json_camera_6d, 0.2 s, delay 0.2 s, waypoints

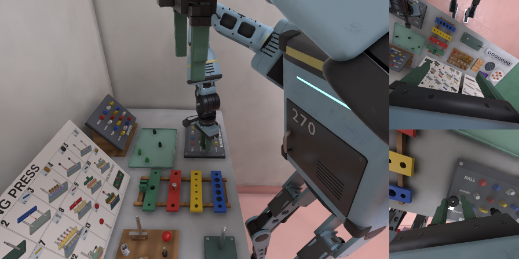R 45 69 895, -2 81 59, -51 -51 69, 31. L -10 -117 350, -3 81 58, 25 57 -78, 110. Base. Camera 632, 2 -81 -58
{"right": {"position": [0.045, 0.069, 0.895], "rotation": [-0.861, 0.284, -0.422, -0.508, -0.515, 0.690], "gripper": 0.031}, "left": {"position": [-0.010, -0.117, 0.350], "rotation": [0.968, -0.124, 0.219, 0.250, 0.568, -0.784], "gripper": 0.110}, "base": [0.000, 0.000, 0.000]}

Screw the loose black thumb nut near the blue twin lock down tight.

{"right": {"position": [0.046, 0.069, 0.895], "rotation": [-0.675, 0.421, -0.605, -0.737, -0.411, 0.536], "gripper": 0.031}, "left": {"position": [-0.010, -0.117, 0.350], "rotation": [0.968, -0.126, 0.217, 0.250, 0.568, -0.784], "gripper": 0.110}, "base": [0.000, 0.000, 0.000]}
